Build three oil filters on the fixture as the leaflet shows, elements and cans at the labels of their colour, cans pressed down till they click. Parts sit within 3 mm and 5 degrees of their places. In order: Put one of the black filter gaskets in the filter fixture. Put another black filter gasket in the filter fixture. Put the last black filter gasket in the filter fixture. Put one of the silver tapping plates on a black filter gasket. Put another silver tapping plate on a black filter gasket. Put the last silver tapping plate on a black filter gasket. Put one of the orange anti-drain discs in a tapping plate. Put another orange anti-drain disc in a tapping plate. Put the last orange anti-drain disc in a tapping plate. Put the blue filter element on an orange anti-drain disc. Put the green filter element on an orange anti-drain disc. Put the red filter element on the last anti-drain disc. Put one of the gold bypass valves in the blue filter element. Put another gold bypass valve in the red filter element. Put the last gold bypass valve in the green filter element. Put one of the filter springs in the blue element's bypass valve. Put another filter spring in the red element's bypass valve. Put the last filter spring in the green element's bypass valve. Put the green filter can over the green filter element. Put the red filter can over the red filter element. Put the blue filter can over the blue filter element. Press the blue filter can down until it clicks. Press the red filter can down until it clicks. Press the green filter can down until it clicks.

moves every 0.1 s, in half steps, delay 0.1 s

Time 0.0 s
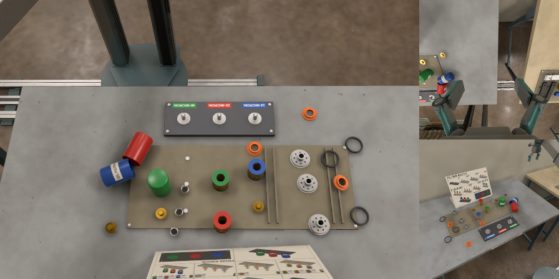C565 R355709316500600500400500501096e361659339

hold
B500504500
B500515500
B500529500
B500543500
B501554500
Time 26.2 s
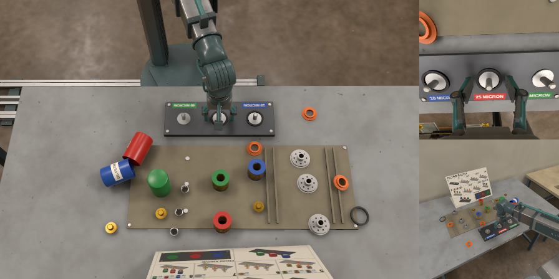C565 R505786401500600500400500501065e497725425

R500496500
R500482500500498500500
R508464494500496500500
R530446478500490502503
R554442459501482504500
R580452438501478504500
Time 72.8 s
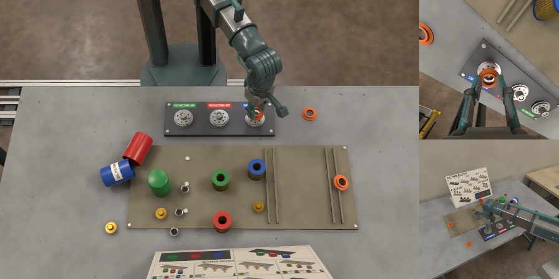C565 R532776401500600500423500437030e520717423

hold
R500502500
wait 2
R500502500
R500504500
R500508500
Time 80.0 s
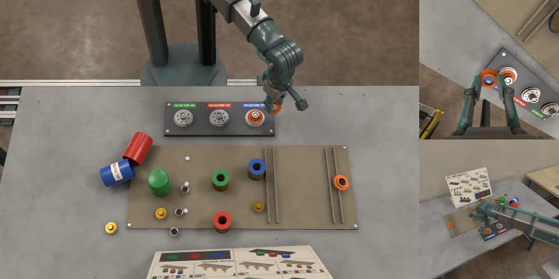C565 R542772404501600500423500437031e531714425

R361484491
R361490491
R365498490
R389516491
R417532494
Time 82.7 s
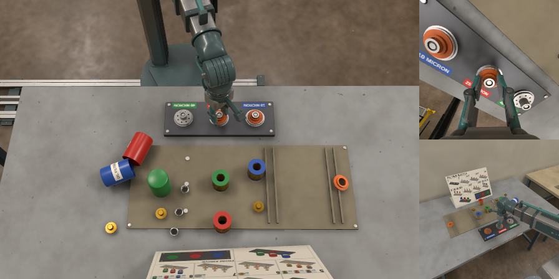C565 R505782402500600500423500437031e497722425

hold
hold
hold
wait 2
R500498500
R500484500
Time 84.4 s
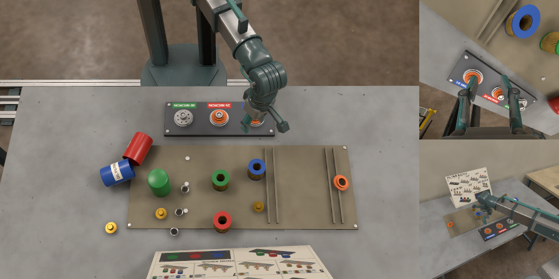C565 R531770386491600500423493437046e525712408

R622500431500500508500
R620500431500500508500
R620500431500500508500
R622500431500500510500
R622500431500500510500
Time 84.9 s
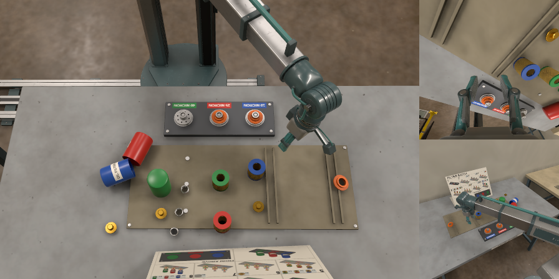C565 R557770371484599500424488437046e552713392

R620500431500500510500
R620502431500500510500
R618506430500500510500
R613514433500500508500
R590530445500500508500
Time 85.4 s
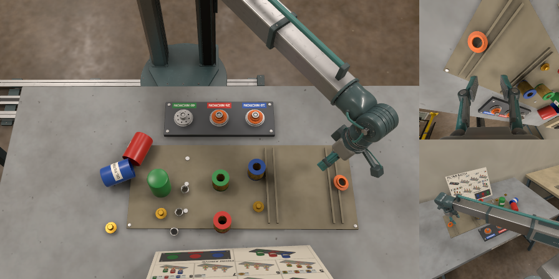C565 R582770357476597500425481437046e581714376

R561542458
R530544476499500504500
R508534490
R498520498
R496512499
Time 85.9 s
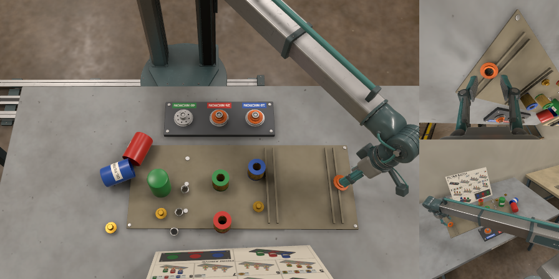C565 R595777348472596500426478437046e595721367

R498506500
hold
hold
hold
R496510501
R494522501
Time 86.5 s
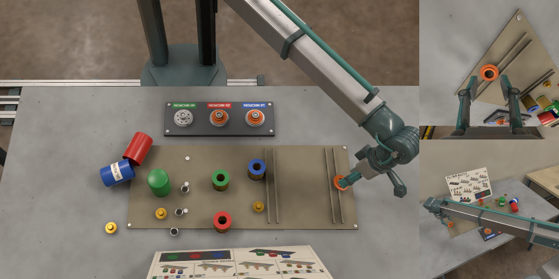C565 R595779348472596500426478437046e595722367

R490530500
R490532500
R492526500498498500500
R494520499
R498512500
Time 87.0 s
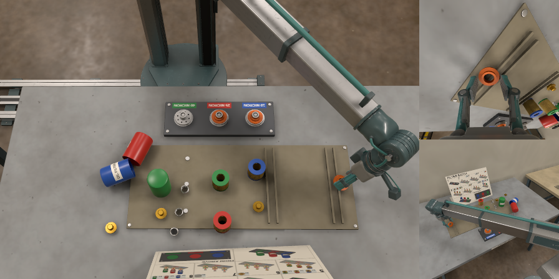C565 R593784348472596500426478437046e593727368

R498508500
hold
R500502500500500500479
R500500500
hold
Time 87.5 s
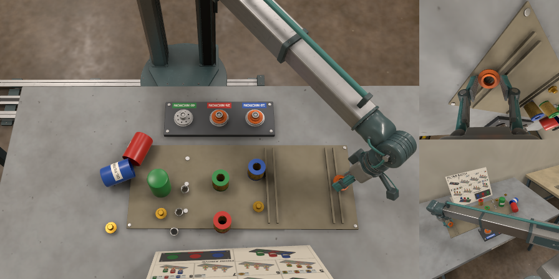C565 R592786348472596499426478436046e593729368

hold
hold
hold
hold
R500500500500500500494
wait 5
R500484500
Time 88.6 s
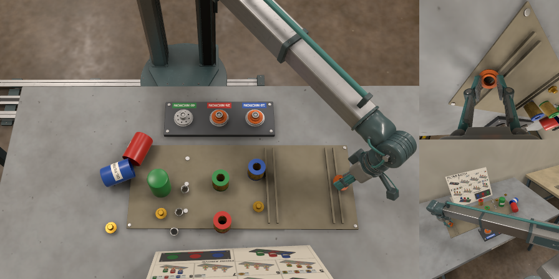C565 R592786348472596499426478436030e593729368

R495466503
R475444513500500498500
R447434525501500494500
R417440539500500492500
R395456548500500492500
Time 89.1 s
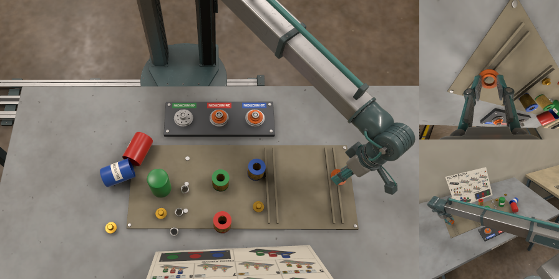C565 R588777351474596499426479436030e589722370

R381474553500500492500
R377484556502500492500
R374490558502500492500
R374492558502502492500
R374492558499502494500
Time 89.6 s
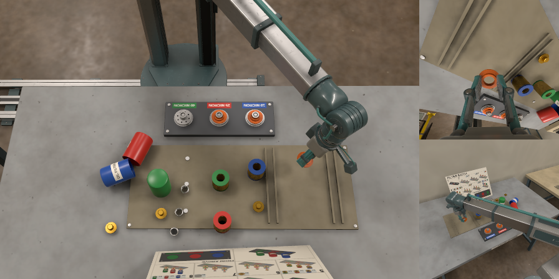C565 R563772362480598500425484436030e563715382

R376494558499500494500
R376494558500500492500
R376494558502500492500
R374492558502500492500
R374492558500500492500
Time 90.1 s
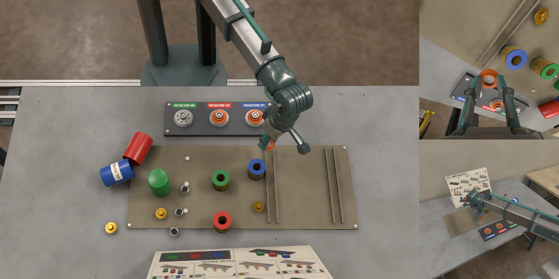C565 R536770374486599500423489437030e535713395

R374492558500500492500
R376494558499500494500
R376494558501500494500
R376494558501500494500
R374492558500500492500
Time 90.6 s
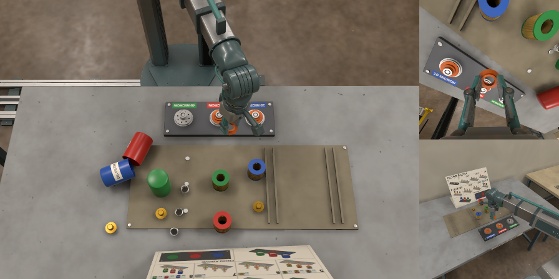C565 R510769387492600500423494436030e508712409

R374494558500500492500
R377502556500500492500
R383512556501500494500
R406528544501500494500
R433538532501500496500
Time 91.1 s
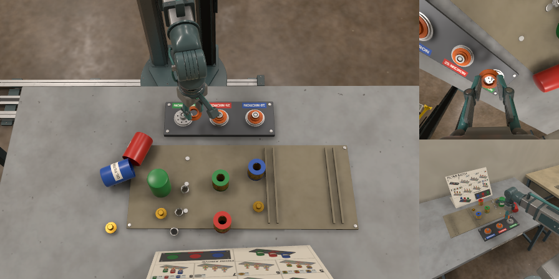C565 R484769399498600500423499436030e483711422

R463540516
R484532507
R496520501
R500512500
R500506500
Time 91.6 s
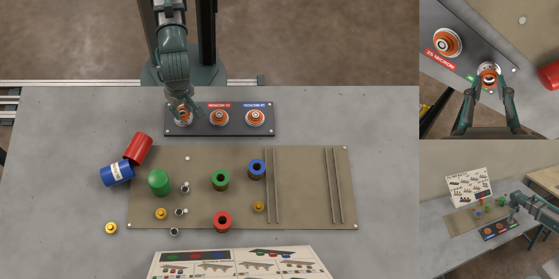C565 R477776402500600500423500436030e474717426

hold
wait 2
R500502500
R500506500
R500508500
R500512500
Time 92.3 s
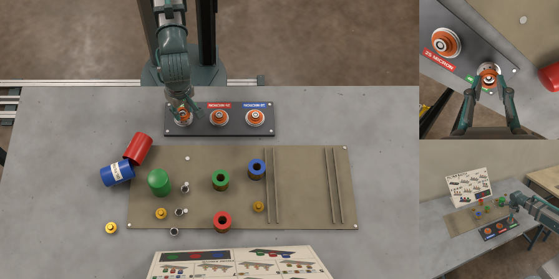C565 R477777402499600500423500436030e474718426

R500512500
R500514500
R500514500
R500514502
R500514502
